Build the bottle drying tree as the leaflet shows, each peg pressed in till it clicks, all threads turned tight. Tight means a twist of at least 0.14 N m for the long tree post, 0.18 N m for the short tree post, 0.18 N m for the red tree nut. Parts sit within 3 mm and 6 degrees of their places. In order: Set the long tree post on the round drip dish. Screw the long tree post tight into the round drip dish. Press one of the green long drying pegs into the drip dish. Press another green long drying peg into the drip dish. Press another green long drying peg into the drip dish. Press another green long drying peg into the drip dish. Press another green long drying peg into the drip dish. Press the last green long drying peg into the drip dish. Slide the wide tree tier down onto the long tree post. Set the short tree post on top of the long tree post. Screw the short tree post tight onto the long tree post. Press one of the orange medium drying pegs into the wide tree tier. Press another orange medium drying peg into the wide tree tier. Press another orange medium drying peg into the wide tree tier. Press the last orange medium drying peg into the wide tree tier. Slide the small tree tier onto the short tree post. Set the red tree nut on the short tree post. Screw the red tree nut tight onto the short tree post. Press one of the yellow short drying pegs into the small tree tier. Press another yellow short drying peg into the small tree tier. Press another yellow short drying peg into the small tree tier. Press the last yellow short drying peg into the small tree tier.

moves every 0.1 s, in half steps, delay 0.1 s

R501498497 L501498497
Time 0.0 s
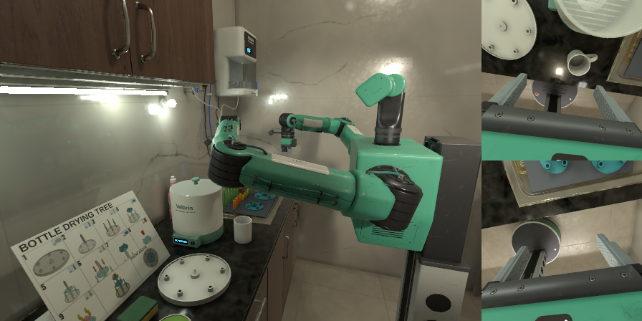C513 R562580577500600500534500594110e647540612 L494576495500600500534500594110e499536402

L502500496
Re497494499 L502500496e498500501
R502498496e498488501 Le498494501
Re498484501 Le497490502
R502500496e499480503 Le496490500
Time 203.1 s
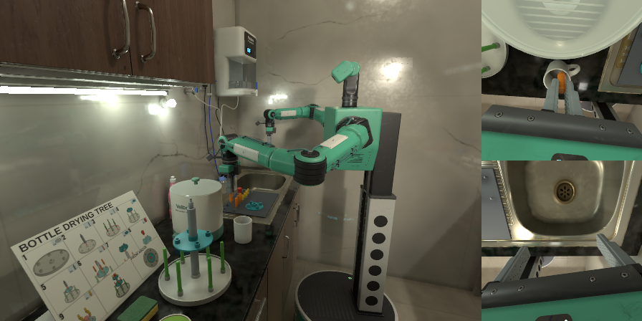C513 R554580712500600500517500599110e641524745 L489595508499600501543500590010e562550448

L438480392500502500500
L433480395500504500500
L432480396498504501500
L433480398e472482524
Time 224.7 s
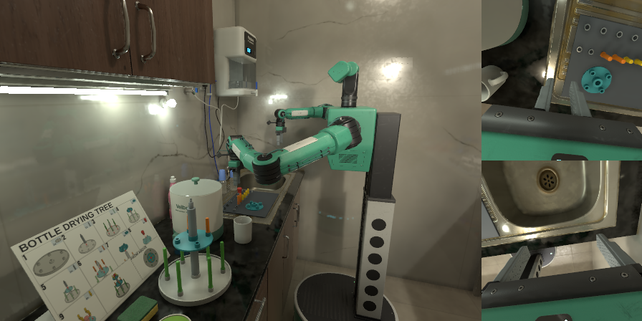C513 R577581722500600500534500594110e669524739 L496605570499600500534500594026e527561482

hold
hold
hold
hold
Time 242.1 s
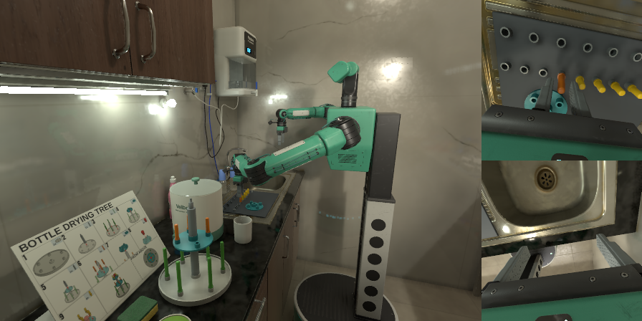C513 R577581722500600500535500594110e669524739 L501636607499600500534500594026e522574516

hold
hold
hold
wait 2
L502478496500488500500
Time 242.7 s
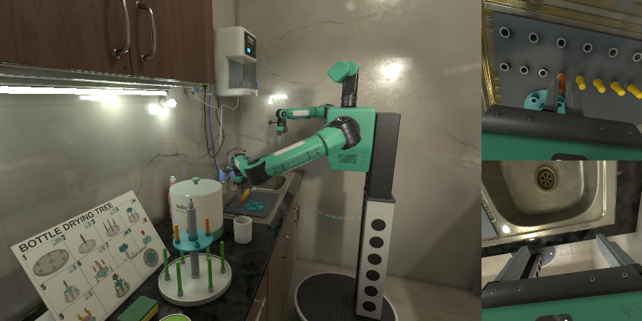C513 R577581722500600500535500594110e669524739 L501636607499600501534500594010e522574515

L501456495500476500500
L502436487500472500500
L504426472500474500500e491472477
L508428435500474500500e496468442
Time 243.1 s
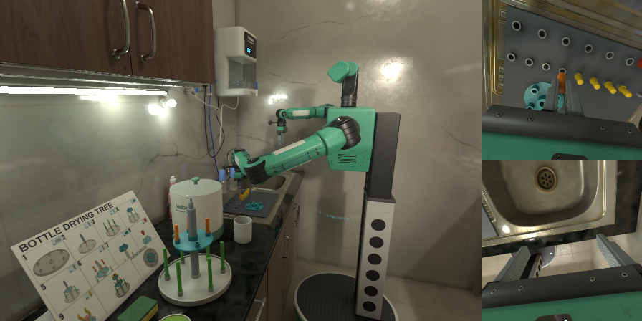C513 R577581722500600500535500594110e669525739 L501626605499600501518500598010e521570512

L512440398500472500500e508474407
L514452375500472500500e520478388
L515458368499472498500e528476383
L515460368499474498500
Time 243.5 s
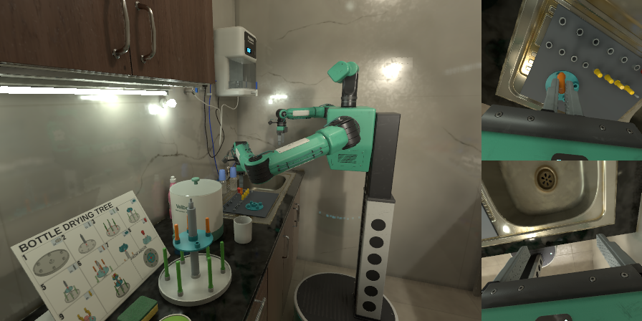C513 R577581722500600500535500594110e669524739 L503614584498600501498499600010e525564488

L514460371499474498500
L514462371499472498500
L511462370499472498500
L504462370500472500500
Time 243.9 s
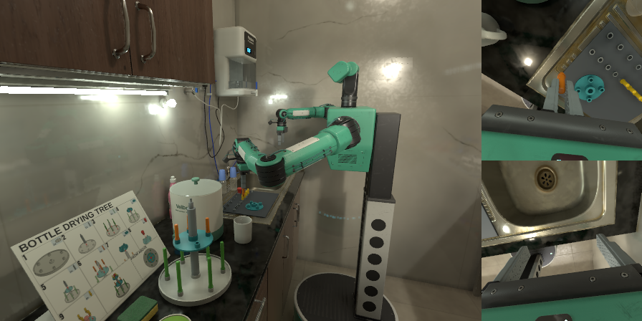C513 R577581722500600500535500594110e669525739 L505606556499600500477499597010e536558464

L499462368500474500500
L494462369500474500500
L489460372499472498500
L481460374499472498500
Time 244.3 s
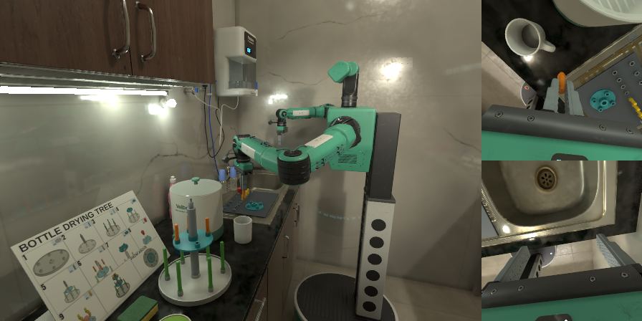C513 R577581722500600500535500594110e669524739 L504598528499600501458499591010e553548444

L477462374500474500500
L472464375498474501500
L466462376498472501500
L461464379500472500500
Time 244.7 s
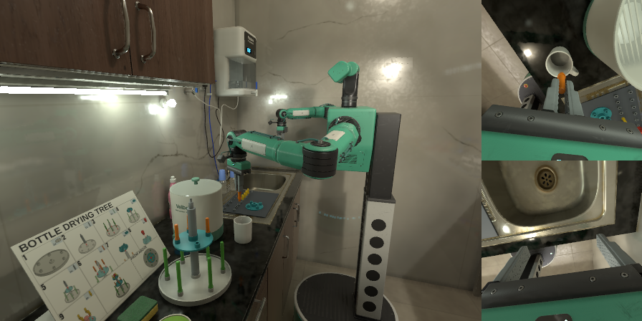C513 R577581722500600500535500594110e669524739 L498590500499600500440499580010e567540434

L455464380500472500500
L450464381498474501500
L448464382498474501500
L447464383498472501500
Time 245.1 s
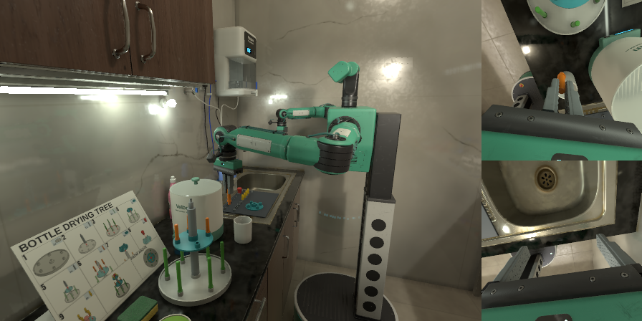C513 R577581722500600500535500594110e668524739 L488582474500600501425499566010e571538432

L448464384498472501500
L448464384498474501500e470502513
L448470384498474501500e458502520
L448494389498472501500e454506525
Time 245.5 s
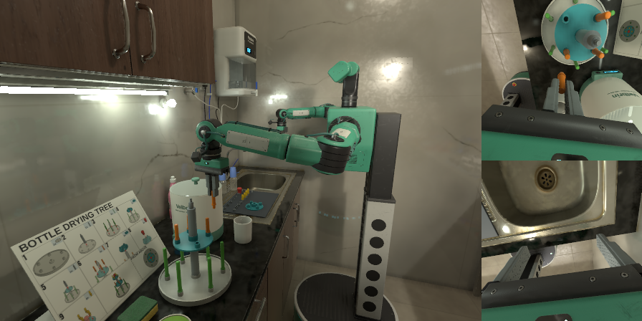C513 R577580722500600500535500594110e668524739 L476575449500600501413499549010e566538435

L454524402498472501500
L469550437498474501500
L485568471497474502500
L497568495497472502500
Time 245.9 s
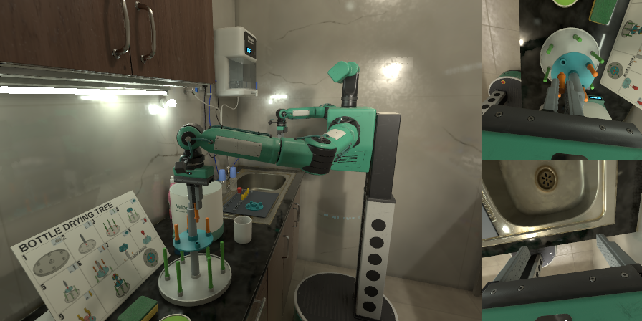C513 R576581722500600500535500594110e669525739 L468582431500600501405499531010e561541438

L503554501498474501500
L504530502500484500500
hold
hold
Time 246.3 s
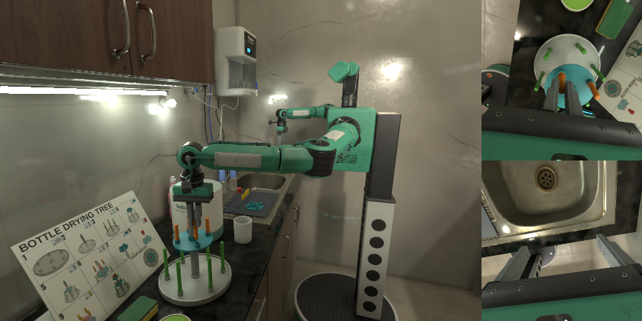C513 R577580722500600500535500594110e669525739 L468592430499600500401499516010e561542438

hold
hold
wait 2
L503496505
hold
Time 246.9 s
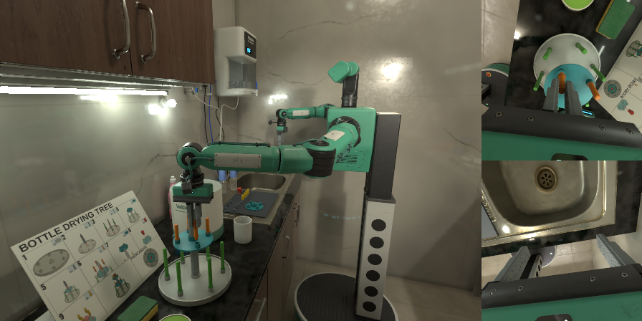C513 R577581722500600500535500594110e669525739 L467592431499600500401499516010e561542438

hold
hold
L504510507
L504520511
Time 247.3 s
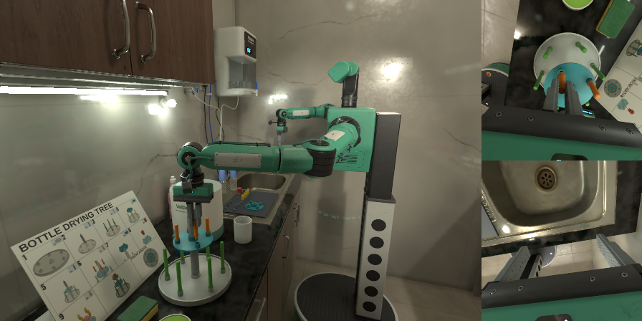C513 R577581722500600500535500594110e669525739 L468592432499600500401499516010e562542438

L504520507
L504518502
L503516501
L503514501
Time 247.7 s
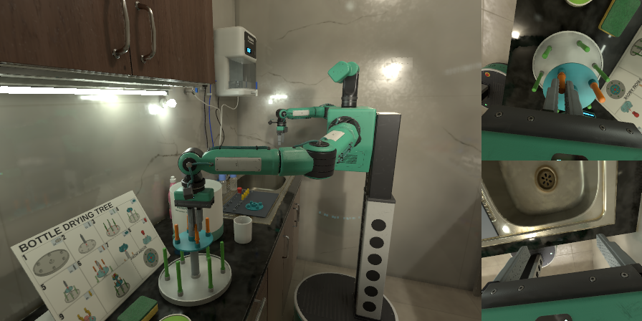C513 R577581722500600500535500594110e669525739 L468597433499600500401499516010e562543438

hold
L503504501
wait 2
L503512501
L503522501
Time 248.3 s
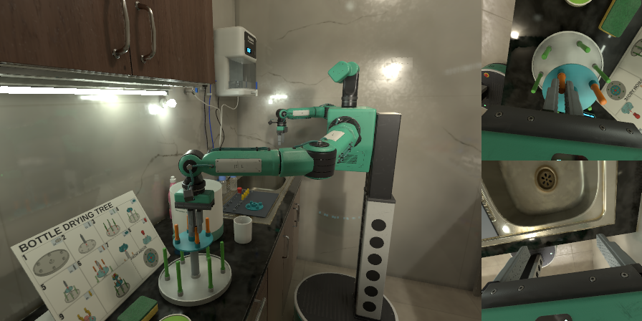C513 R577581722500600500535500594110e668524739 L468598433499600500401499516010e562543438

L503528501
L503528501
L503528501
hold
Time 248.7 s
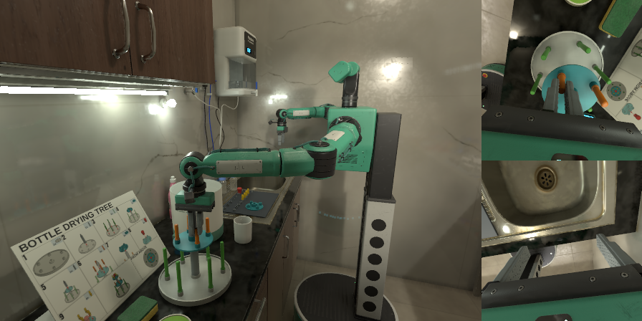C513 R577581723500600500535500594110e668524739 L468599433498600500401498516011e562544438

L501520502
L503510501
L502502499
L503494501
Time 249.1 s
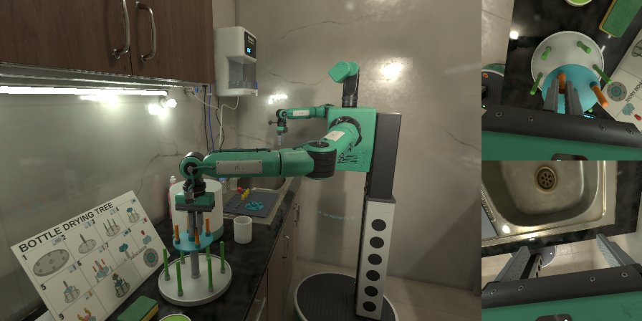C513 R577581722500600500535500594110e668525739 L468599433499600500401499516010e562544438

L503494501
hold
hold
hold
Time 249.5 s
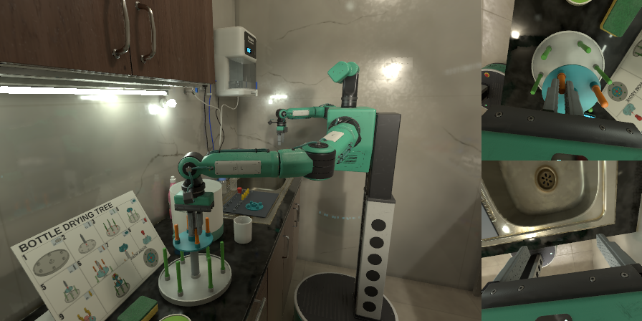C513 R577580722500600500535500594110e669525739 L468599433499600500401499516010e562544438

L503494501500500500513
hold
hold
hold
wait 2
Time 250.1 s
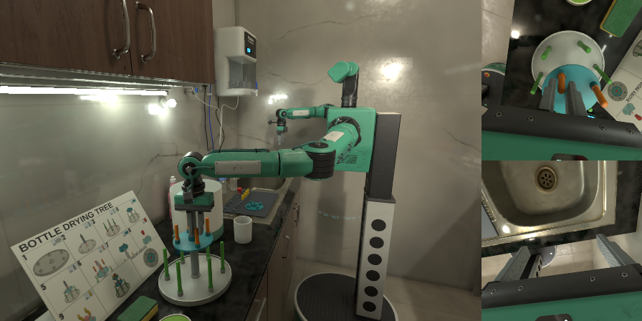C513 R577580722500600500535500594110e669525739 L468599433499600500401499516023e562544438

L503494501
L503480501
L503460501
L504438502
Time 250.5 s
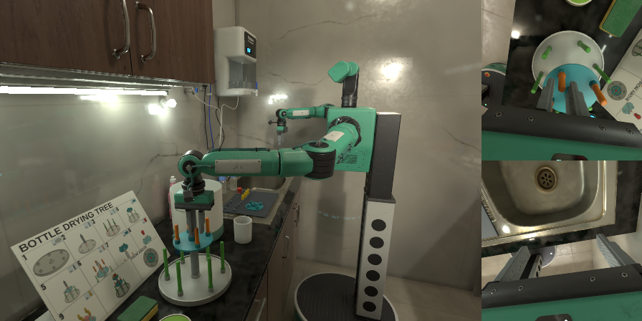C513 R577581722500600500535500594110e669525739 L468596433500600500401499516023e562543438

L503420505500502500521
L507400517500506500500
L513390534500512500500
L523404563500522500500
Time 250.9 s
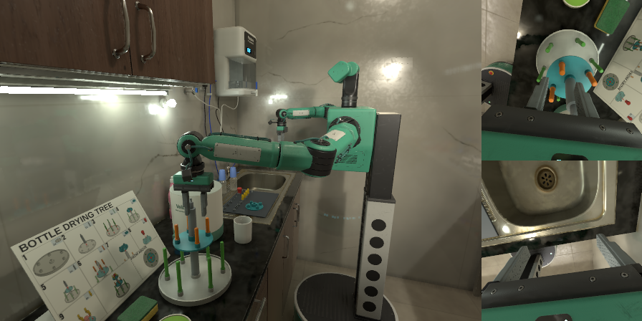C513 R577580722500600500535500594110e669525739 L468578435499600501402499519044e561540438

L531430588500530500500e506486494
L536470609500532500500e512490493
L540508618500534500500
L542536617499534498500
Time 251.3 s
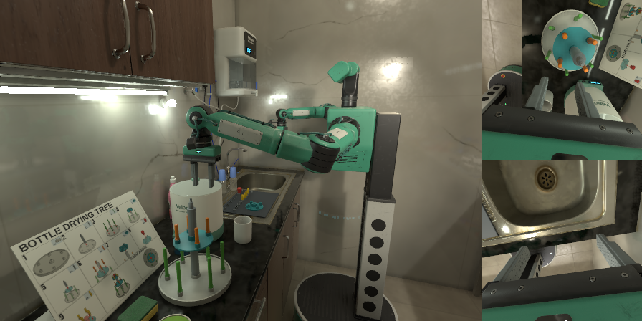C513 R577580722500600500535500594110e669524739 L475566455499600500408499539044e564538436

L540550614501534497500
L540556614502532499500
L540558614502532499500
L540556614502534499500
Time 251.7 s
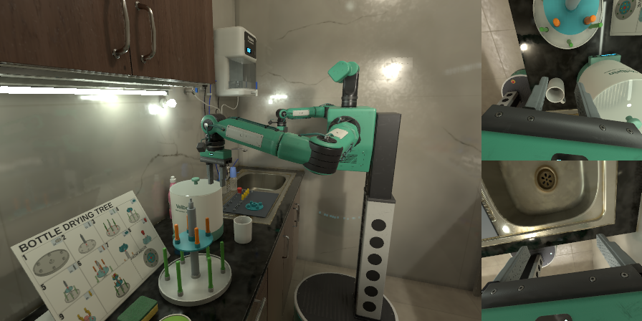C513 R577581722500600500535500594110e668524739 L483576479499600499421499561044e564540436

L540556614502534499500
L539556612502532499500
L539556612502532499500e461522528
L539554609502534499500
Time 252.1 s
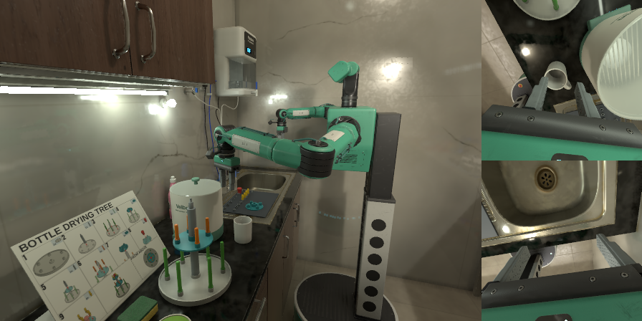C513 R577581722500600500535500594110e669524739 L491588504499600500438500579044e558545441

L539552609500534500500
L539554609500532500500
L537552610502532499500
L537554610502532499500
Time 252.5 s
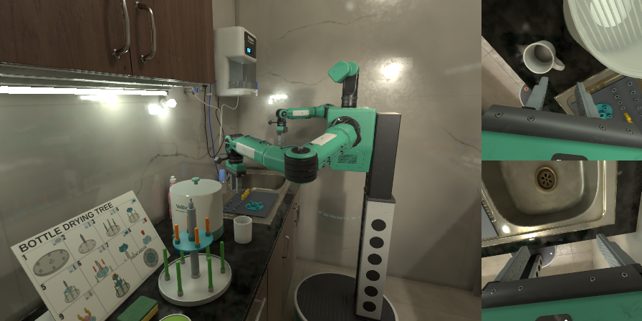C513 R577581722500600500535500594110e669525739 L499600528499600499460500591044e547553450

L537552610501532502500e446540567
L537552610501534502500e448540573
L536552609502534499500e450544581
L538554608502532499500e455546585
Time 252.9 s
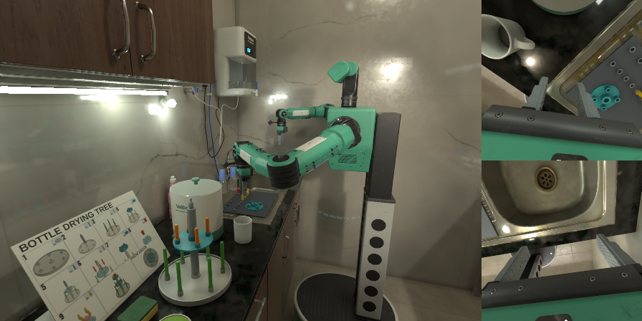C513 R577581722500600500535500594110e669525739 L507612552499600500484500599044e536562466

L536552609500532500500
L536552609500532500500
L537552606500532500500
L534546596501532502500
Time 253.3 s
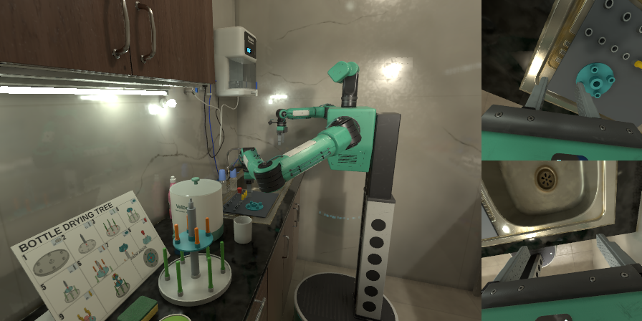C513 R577581722500600500535500594110e669525739 L515624576500600500508500600044e528572486

L528540583503534501500
L522530561502534499500e487514561
L515520540500530500500
L507508519501518502500
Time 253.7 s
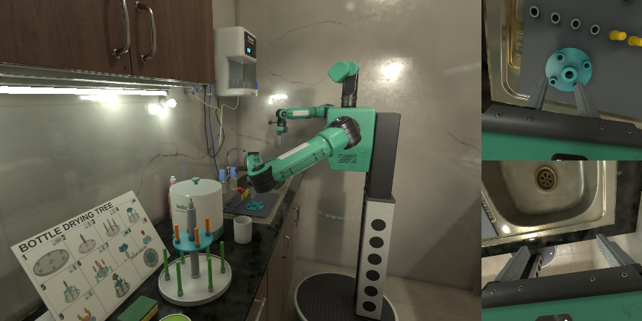C513 R577581723500600500535500594110e669524739 L520632593500600500532501595044e525576500

hold
hold
hold
hold
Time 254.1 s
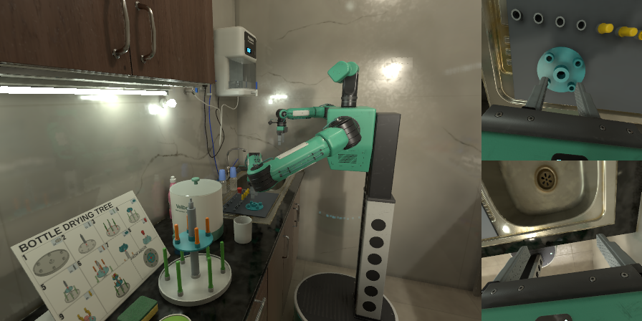C513 R577581722500600500535500594110e669524739 L521633595499600500537500593044e525576501

hold
L501500495
hold
hold
hold
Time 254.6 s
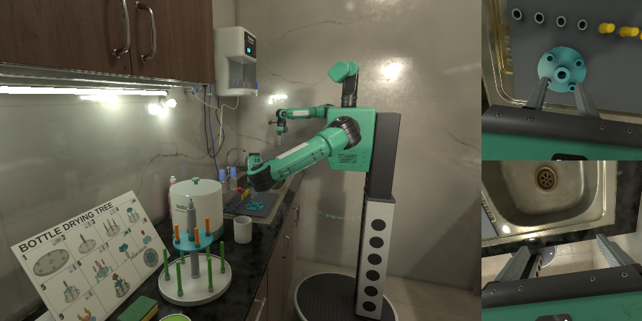C513 R577581722500600500535500594110e669524739 L521633594499600500537500593044e526576500

L501514497
L501530497
L501542497
L501546497
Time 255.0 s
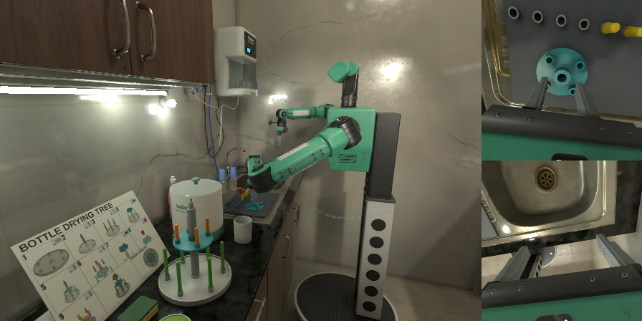C513 R577581722500600500535500594110e669524739 L520639594499600500537500593044e527579501

L502540499
L502528499
L502514499
hold
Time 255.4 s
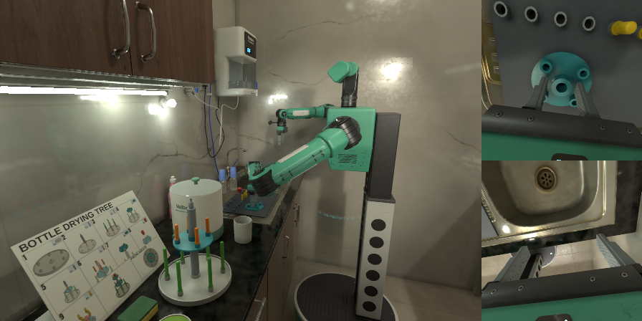C513 R577581722500600500535500594110e669524739 L520646594499600500537500593044e528582501

hold
hold
L501498497500500500460
L501498497500500500460
L501498497502500499464
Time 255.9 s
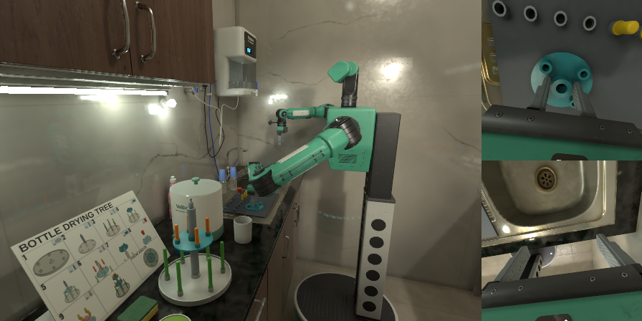C513 R577581722500600500535500594110e669524739 L520646594499600500537500593031e528582501

hold
L501498497500500500500
hold
hold
hold
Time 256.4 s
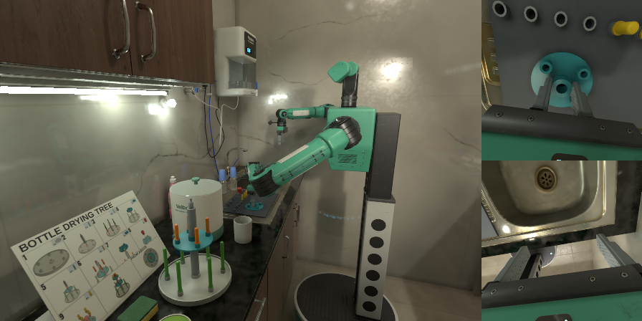C513 R577581722500600500535500594110e669524739 L520646594499600500537500593031e528582501

L501484497500506500500
L502468496500512500500
L502448492500512500500e487470494
L501434483500512500500
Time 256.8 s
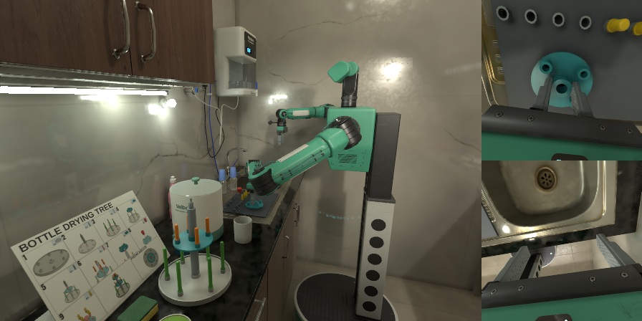C513 R577581722500600500535500594110e669524739 L520640594499600500543500590031e527578500

L504428451500514500500
L507428417500514500500
L509436394500512500500
L511442384499512498500
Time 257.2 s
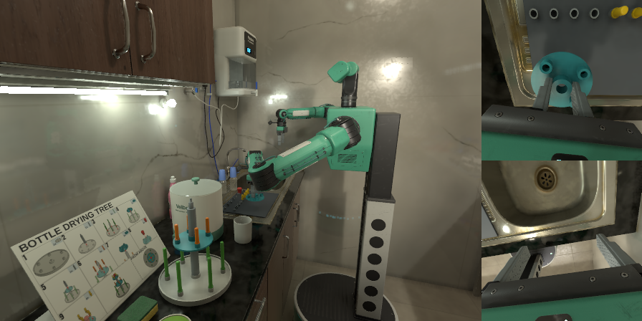C513 R577581722500600500535500594110e669524739 L521625579499600501552500585031e528569485

L510446383499514498500
L508446384499514498500
L505448383500514500500e558442394
L501448381500514500500e567438397
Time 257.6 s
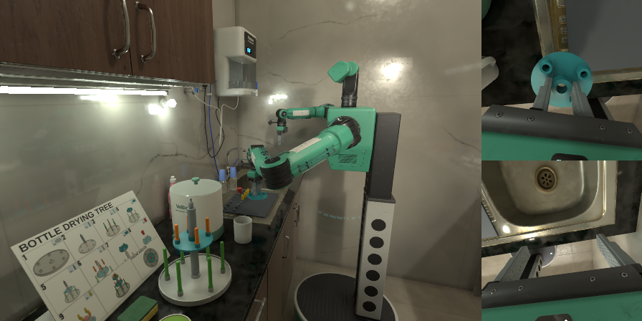C513 R577581722500600500535500594110e669524739 L523613554499600501561500579031e539558461

L497446381499512498500e574440405
L491446382499512498500
L483448385500514500500
L477448386500514500500
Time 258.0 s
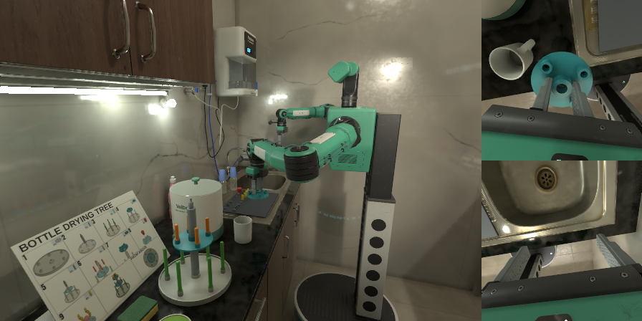C513 R577581722500600500535500594110e669525739 L520602528500600501568500573031e557545441

L469448388498512501500
L463450390498512501500
L456450394500514500500
L449452395500514500500
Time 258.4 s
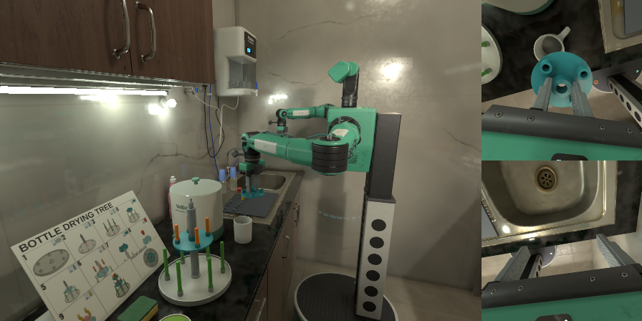C513 R577581722500600500535500594110e668524739 L512591504500600501575500566031e572538432

L443452396498514501500
L440454398498514501500
L438454400498514501500
L438454400498512501500
